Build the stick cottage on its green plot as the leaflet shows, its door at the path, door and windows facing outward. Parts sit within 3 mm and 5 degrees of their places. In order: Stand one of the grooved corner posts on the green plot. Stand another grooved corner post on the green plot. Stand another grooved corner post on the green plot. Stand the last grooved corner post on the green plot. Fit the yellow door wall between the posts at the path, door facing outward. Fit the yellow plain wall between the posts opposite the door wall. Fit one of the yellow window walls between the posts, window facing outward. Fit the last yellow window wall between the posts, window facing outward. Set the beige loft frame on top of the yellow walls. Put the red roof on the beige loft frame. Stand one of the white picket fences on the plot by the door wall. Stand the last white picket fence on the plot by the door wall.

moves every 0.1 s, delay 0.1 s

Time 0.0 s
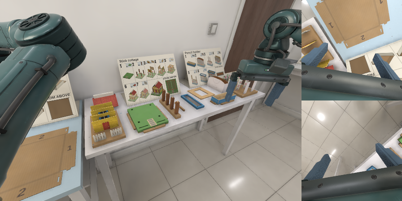C533 R579558336499600500402499521110e609515268 L387563345500600500402500522110e455511313

hold
B502498503
B507495510
B514489521
B521484532
B528479541
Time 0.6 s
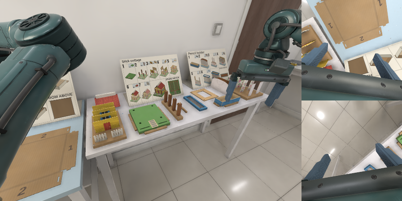C533 R579558336499600500402499521110e609515266 L387563345500600500402500522110e455511313

B534475549
B539472556
B543469563
B546467567
B548467569
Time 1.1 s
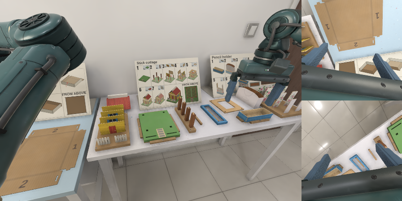C533 R579558336499600500402499521110e608515264 L387563345500600500402500522110e455511313

B549466570
B547467568
B545468567
B542470562
B539472557
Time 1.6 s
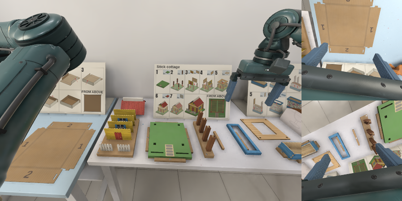C533 R579558336499600500402499521110e608515264 L387563345500600500402500522110e455511313

B533476549
B527480540
B521484531
B514489521
B506495510
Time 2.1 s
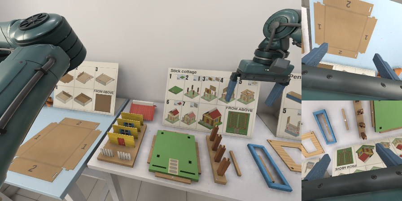C533 R579559336499600499402499521110e609515267 L387563345500600500402500522110e455511313

hold
hold
hold
hold
hold
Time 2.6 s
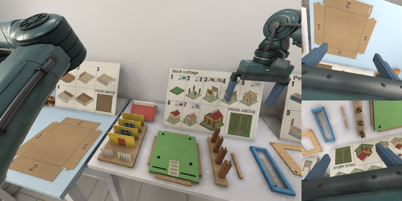C533 R579558336499600500402499521110e609515268 L387563345500600500402500522110e455511313

R495509502500500500460
R490520504500500500460
R484533507500500500460
R480541509500501500500
R479546510
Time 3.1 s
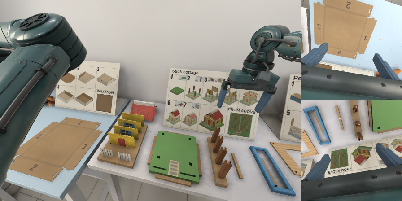C533 R574568338499600500402499521109e609517271 L387563345500600500402500522110e455511313

R481546509501501500460
R487538505501500500460e495511509
R494526502500500500460e497507505
R498513501500500500460
R500504501500500500462
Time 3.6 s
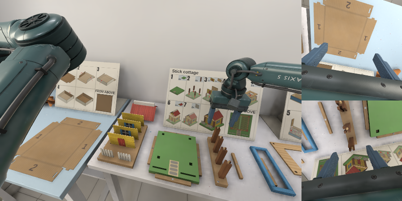C533 R567588341500600499402500522064e605525277 L387563345500600500402500522110e455511313

hold
hold
hold
R500501500
R500508500
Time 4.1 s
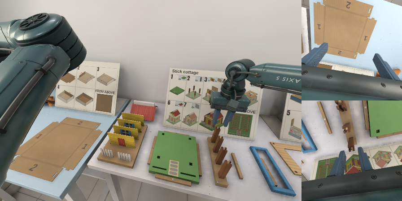C533 R567588342500600500402500522030e605525277 L387563345500600500402500522110e455511313

R500517499
R501522499
R501523500
R500522500
R500519500
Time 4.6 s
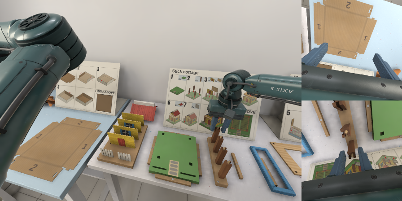C533 R567598341500600500402500522030e606529278 L387563345500600500402500522110e455511313

R500511499
hold
R500500500
R500500500500500500480
hold
hold
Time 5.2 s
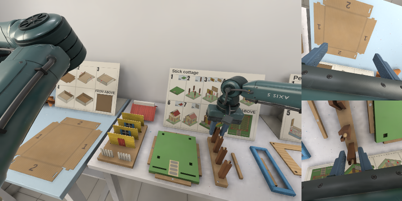C533 R567601341500600500402500522029e606532278 L387563345500600500402500522110e455511313

hold
hold
hold
R500500500500500500493
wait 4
R500489500
R498479501500501500500
R491476502500508500500
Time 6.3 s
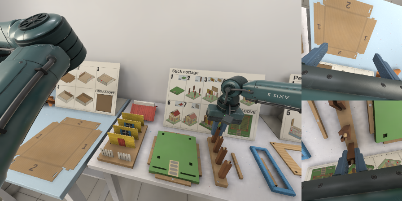C533 R567600341500600500402500522016e606531278 L387563345500600500402500522110e455511313

R481481504500516500500
R469490507500526500500e479490513
R459497509500534500500e471491517
R454501509500538500500
R453501510501540500500
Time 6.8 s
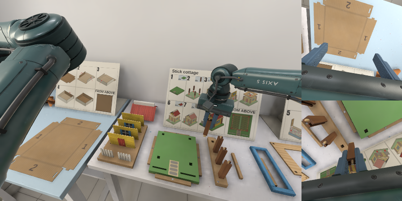C533 R555592344500600499416500555016e598526283 L387563345500600500402500522110e455511313

R454501510501540500500
R454501509501539500500
R454501509501539500500
R454502510500539501500
R458503509500536501500
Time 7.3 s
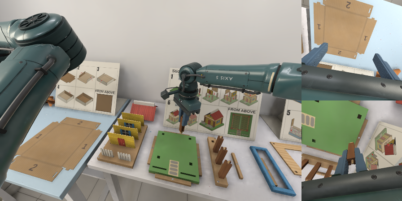C533 R530593349500600500474500596016e578525292 L387563345500600500402500522110e455511313

R464504507501531500500
R475508505501522500500e474503504
R486512503500512500500
R495509502500505500500
hold
